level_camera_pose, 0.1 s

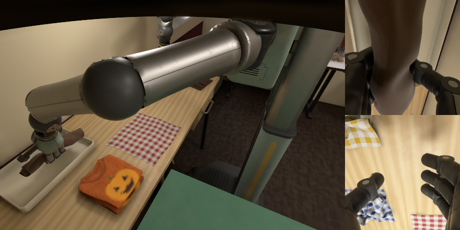R -62 524 1036, -13 99 7, 88 14 -45, 48, tips 0 -34 145, 23 32 146, 0 32 147, -23 32 146. L -451 554 449, -44 88 20, -79 -48 37, 6, tips 0 13 144, 23 -10 146, 0 -11 146, -23 -9 146. Base. Camera 1446, 0 64 77, 100 -1 0
R485631509487599507588514455048t500500500i500500500m500500500r500500500 L387638362456588520421452537006t500500500i500500500m500500500r500500500 B500500500

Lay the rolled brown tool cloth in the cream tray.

R485631509487599507588515455049 L386641361461590519418457538000t500498499i500500499m500502499r500501499
